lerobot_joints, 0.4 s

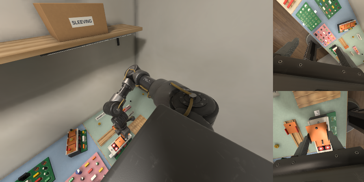R joints 75 31 -114 126 -71 -30 98, 334 -213 132, 0 0 -100, -100 9 0, 55. L joints 152 36 -129 120 -70 42 -166, 420 290 559, 0 0 -100, 50 -87 0, 110. Torso joints 926. Base. Head -52 44. Camera 100 -65 806, 44 -57 -69, -79 -61 0
{"right_j1.pos": 74.8, "right_j2.pos": 30.6, "right_j3.pos": -114.5, "right_j4.pos": 126.1, "right_j5.pos": -70.7, "right_j6.pos": -29.5, "right_j7.pos": 98.4, "right_grip.pos": 50, "left_j1.pos": 151.9, "left_j2.pos": 36.4, "left_j3.pos": -128.9, "left_j4.pos": 120.0, "left_j5.pos": -69.5, "left_j6.pos": 42.2, "left_j7.pos": -165.7, "left_grip.pos": 100, "t1.pos": 926.0, "forward.pos": 0.0, "left.pos": 0.0, "turn_left.pos": 0.0, "pan.pos": -52.1, "tilt.pos": 43.8}

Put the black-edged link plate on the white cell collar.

{"right_j1.pos": 74.3, "right_j2.pos": 30.8, "right_j3.pos": -114.8, "right_j4.pos": 126.6, "right_j5.pos": -70.7, "right_j6.pos": -30.2, "right_j7.pos": 98.8, "right_grip.pos": 41, "left_j1.pos": 152.0, "left_j2.pos": 36.3, "left_j3.pos": -128.9, "left_j4.pos": 120.1, "left_j5.pos": -69.5, "left_j6.pos": 42.2, "left_j7.pos": -165.6, "left_grip.pos": 100, "t1.pos": 926.1, "forward.pos": 0.1, "left.pos": 0.0, "turn_left.pos": 0.0, "pan.pos": -52.1, "tilt.pos": 43.8}
